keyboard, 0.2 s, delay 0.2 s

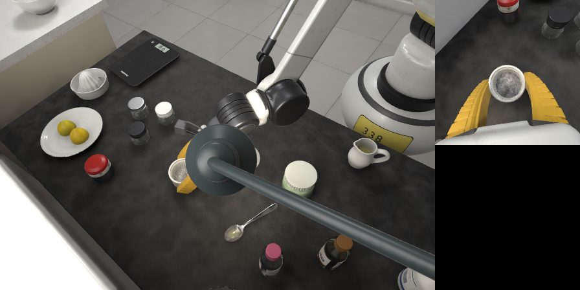R -149 646 355, -57 82 -4, -7 0 100, 70. Camera 666, -7 82 57, 100 9 0

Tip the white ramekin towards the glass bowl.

> r12 k1 e3 l5 x9
